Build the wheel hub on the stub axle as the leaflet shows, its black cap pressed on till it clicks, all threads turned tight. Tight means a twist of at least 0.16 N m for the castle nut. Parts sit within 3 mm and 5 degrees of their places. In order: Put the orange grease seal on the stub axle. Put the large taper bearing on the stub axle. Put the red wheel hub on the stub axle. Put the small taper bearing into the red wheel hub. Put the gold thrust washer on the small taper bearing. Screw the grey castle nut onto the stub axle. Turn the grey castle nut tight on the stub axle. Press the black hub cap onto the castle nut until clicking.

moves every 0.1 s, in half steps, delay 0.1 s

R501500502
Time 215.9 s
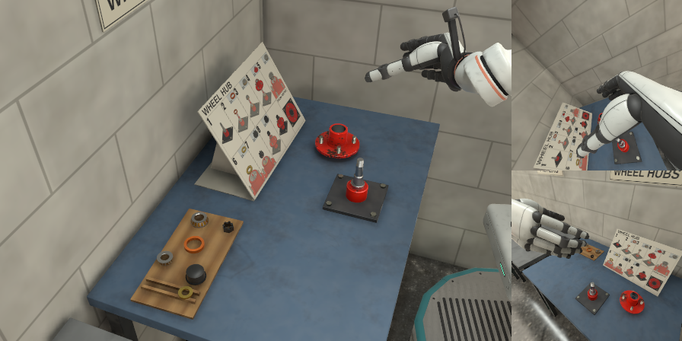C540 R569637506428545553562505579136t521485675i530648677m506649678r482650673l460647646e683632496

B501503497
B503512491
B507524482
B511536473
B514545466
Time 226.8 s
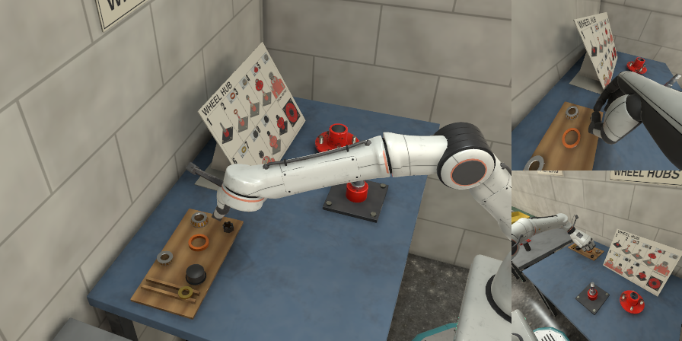C540 R471726488459590517539500592000t524551655i526580657m509562606r486557594l470555585e591655445

R458510483500496500500t499483501i497520499
R442516477500496500500t499484501i497518501
R439524474500496500500t495485508i497516509
R448534474499494501500t496491507
R467536481500496503500
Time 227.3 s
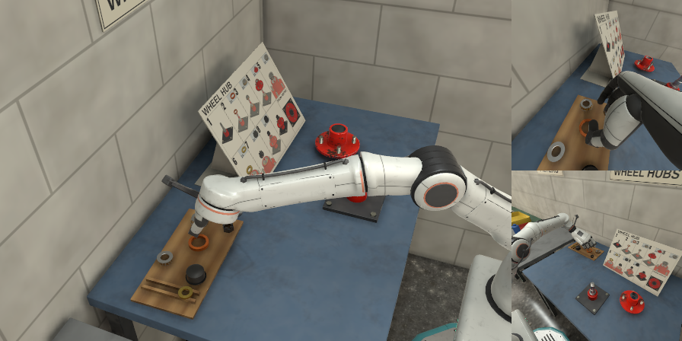C540 R456733482459590515535500594034t520528662i522606665m509562606r486557594l470555585e579670442

R489530494t499498502
R500522500
hold
Rt502499500
hold
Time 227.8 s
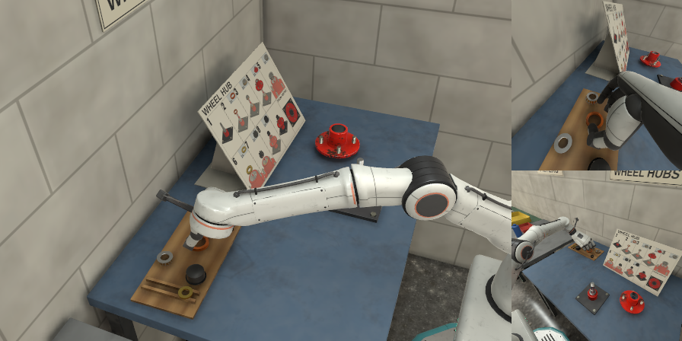C540 R455737481458590515535500594036t520527663i522606665m509562606r486557594l470555585e578672442

hold
R503512500
R503526500
R503536500
R504536502
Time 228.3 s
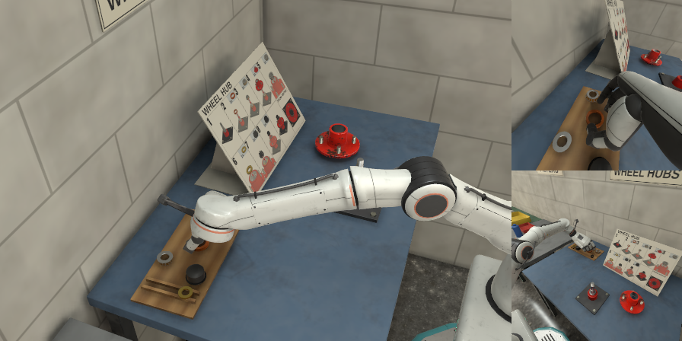C540 R455742481458590515535500594037t522527663i522606665m509562606r486557594l470555585e577673442

R504532502
R504520502
R503508500
hold
Rt500500501
hold
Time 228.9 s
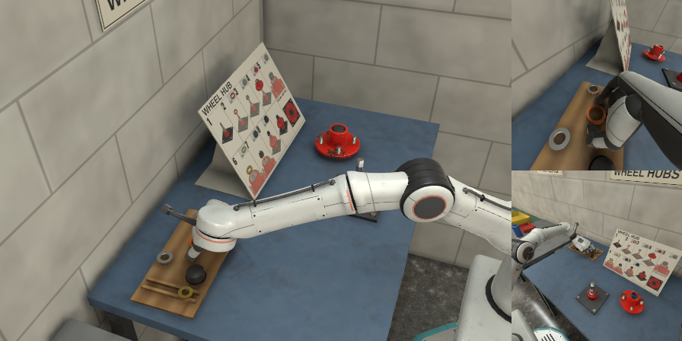C540 R455748481458590515535500594036t522527664i522606665m509562606r486557594l470555585e577673442

Rt500503496i500497495
R500506503t501505491i501495491
R498508504i501495493
R498506504t501503496i501496497
R499504501t501502499i501496499
R499504501t500499502i500501500
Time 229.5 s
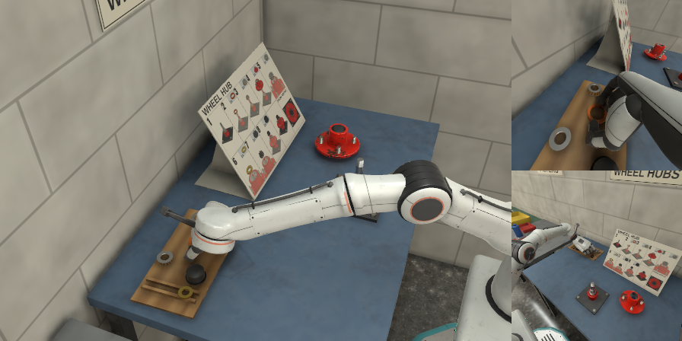C540 R454750482458590515535500594027t523532655i524599657m509562606r486557594l470555585e576675442

R501504501500498500500t499500503i500500499m500500498r500500499l500500499
Rt499503502i500498500m500499495r500500496l500500496
Rl501500496
R501504501t500504497i501496499m500500495r500500496l501501496
Rm500500495r500500496l501501496
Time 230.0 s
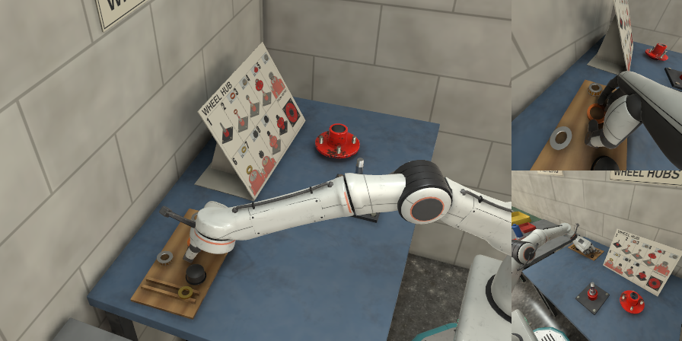C540 R454750482458590515534500594027t523533657i524599657m509561600r486557590l470556580e576675442

Rt500504497r500500496
R503502500500502500500m500500496r500501496l500501497
Rm500501497
hold
R503498500m500501498r499502498l500501499
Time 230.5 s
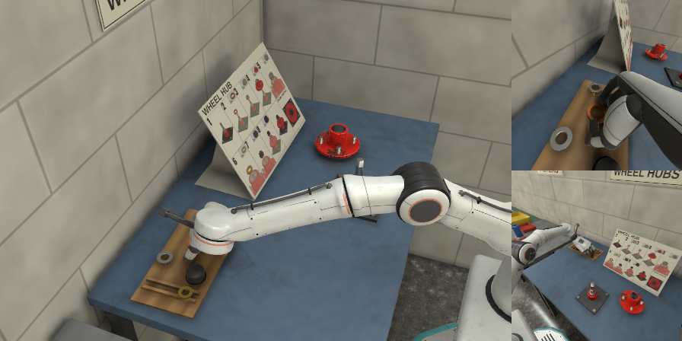C540 R454750482458590515535500594027t523533655i524599656m509563594r486558585l470557576e575676442

R503480500
R504458502
R512430505t501505499i500496499
R528416510500502500500i500495499m500500499r500501498l500500499
R551418519500504500500m500501498r500501497l500501498
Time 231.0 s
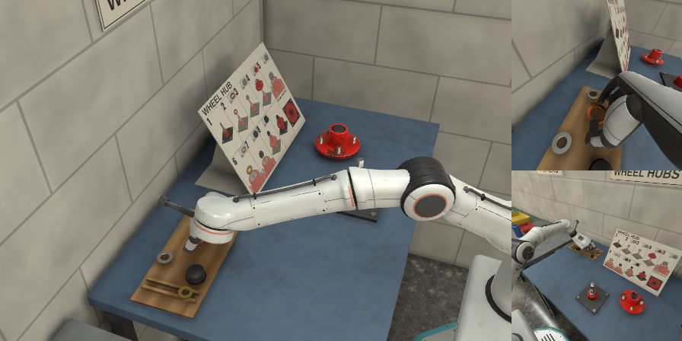C540 R457737483458589516535500594026t524534655i524599656m509563593r486560583l469558575e579670442

R573436528500508500500
R591454536500510500500m500501497r500501498l500501498
R600466537499510499500
R601474538499510499500
R601476538500510497500
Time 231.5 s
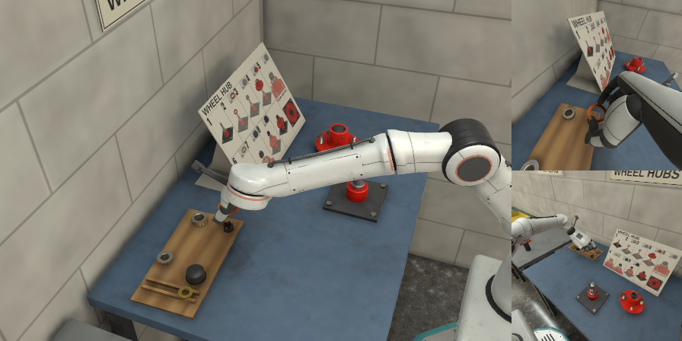C540 R483724493459589518543501590027t524534655i523599657m509564589r486561580l469560572e598650446

R601476538500510497500
R603474540500512497500
R600474537500512497500
R601474538500512497500
R601474538500510497500
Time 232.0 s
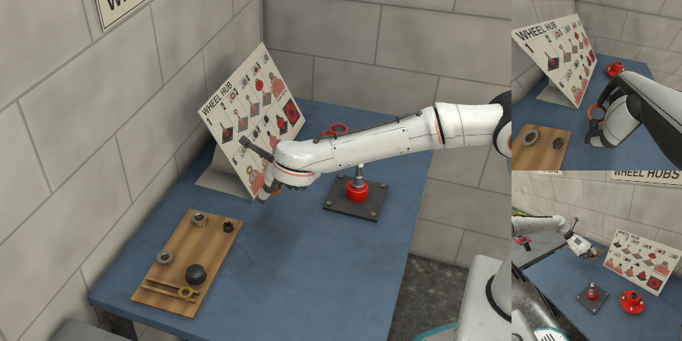C540 R510718503461589522551501586027t524534655i523599657m509564589r486561580l469560572e620638448

R600474540500510497500
R598474538501512499500
R598474538501512499500
R601474538500512497500
R600476537500512497500
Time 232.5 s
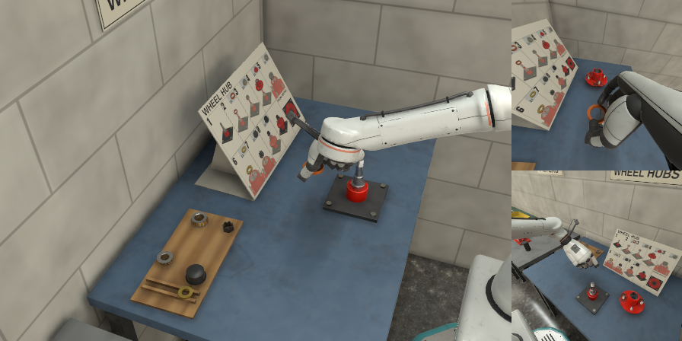C540 R534712513463589525558501582027t524534655i523599657m509564589r486561580l468560572e641632447

R601476538500512497500
R598476538500510497500
R589484536500510497500
R578498530501510499500t499505498
R549516518
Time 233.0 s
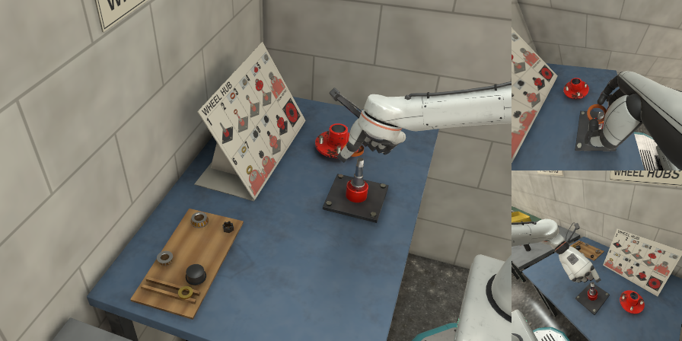C540 R559707522465589528564501577027t524534655i523599657m509564589r486561580l468560572e659632442

R521526508
R505520503500502497500
hold
hold
hold
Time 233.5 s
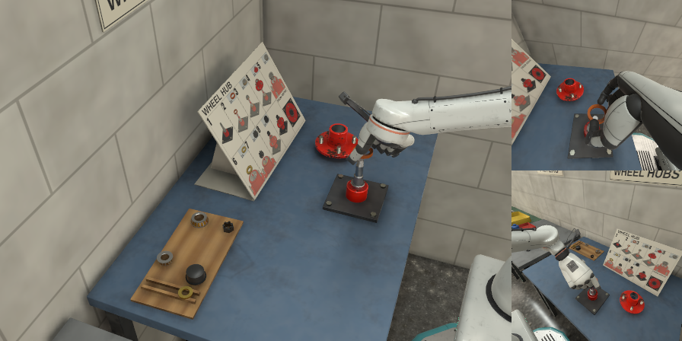C540 R562711524466590529565500576027t523534654i523599657m509564589r486561580l468560572e660632442

hold
hold
R500502500
hold
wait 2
R500518500
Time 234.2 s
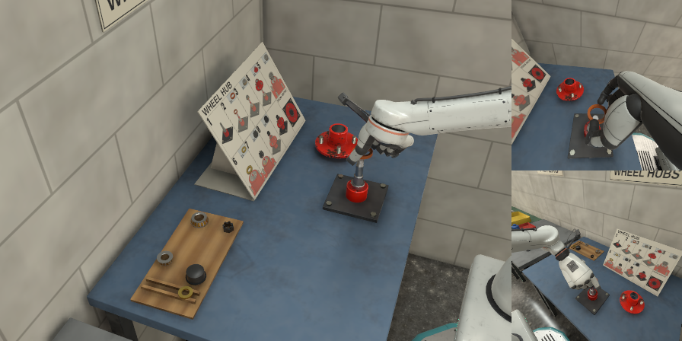C540 R562712524466590529565500576027t523534654i523599657m509564589r486561580l468560572e659632442

R497540500
R497564500
R500574500
R503576500
R503568500
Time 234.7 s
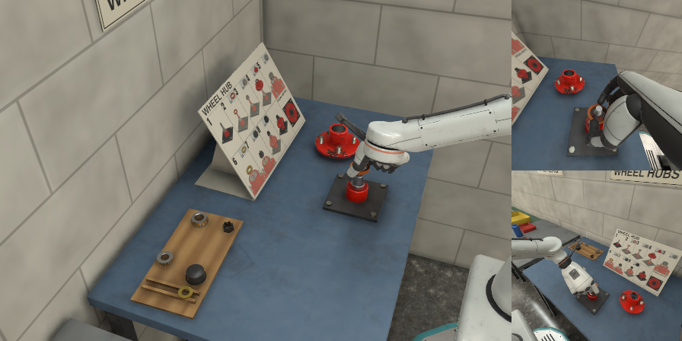C540 R561730524466590529565500576027t523534654i523599657m509564589r486561580l468560572e653631444

R503552500
R501534499
R501526499
R500522500
R503514500
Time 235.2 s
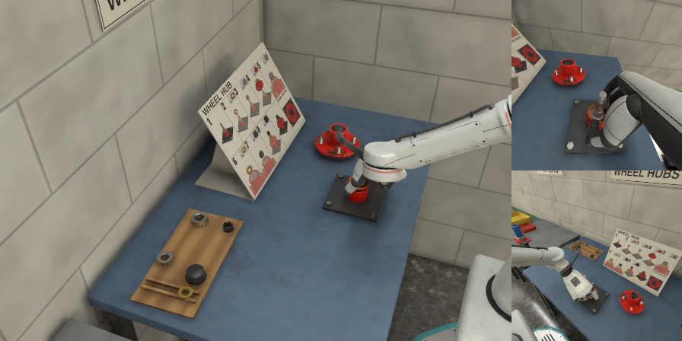C540 R561739523466590529565500576027t523533654i524598656m509564589r486561580l468560572e648632446

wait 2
R503502500t500504499i500497499
Rt500501500i500499500
Rt500499500i500501500
R503498500i500502500
R501482501t500498500i500503500
R500458500t499497502i499503502
